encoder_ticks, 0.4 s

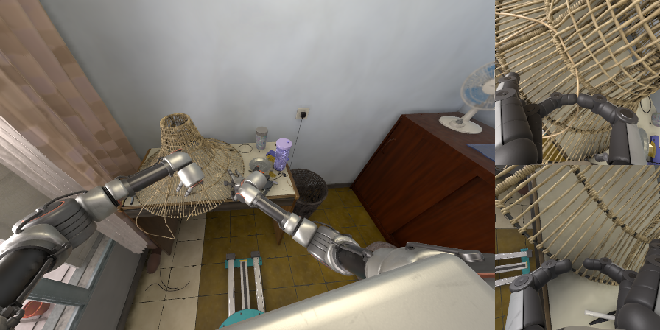R joints 24 10 -41 83 23 -54 44, 669 -65 21, 51 41 -76, 86 -20 47, 15, tips 0 -17 129, 23 102 130, 0 16 131, -23 102 130. L joints 64 20 -80 76 -155 70 24, 720 115 113, 66 14 -74, 61 -68 41, 0, tips 0 9 129, 23 -90 139, 0 -7 131, -23 -90 138. Torso joints 767. Base. Head -14 45. Camera 129 -19 740, 69 -17 -71, -24 -97 0
2324,2166,1577,2992,2313,1430,2548,15,0,-17,129,23,102,130,0,16,131,-23,102,130,2775,2274,1139,2908,287,2849,2317,0,0,9,129,23,-90,139,0,-7,131,-23,-90,138,767,0,0,2048,1889,2559

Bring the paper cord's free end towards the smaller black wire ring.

2323,2166,1577,2990,2313,1433,2548,18,0,-19,130,23,102,130,0,16,131,-23,102,130,2784,2286,1149,2966,338,2893,2310,0,0,6,128,23,-90,139,0,-3,129,-23,-90,139,767,0,0,2048,1890,2559
